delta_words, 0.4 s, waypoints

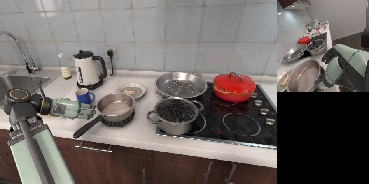R -243 419 550, 32 60 74, 90 4 -43, 62, tips 15 9 124, 21 85 125, 4 85 125, -13 86 122. Camera 583, -3 55 83, 100 6 0

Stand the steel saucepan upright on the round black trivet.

done
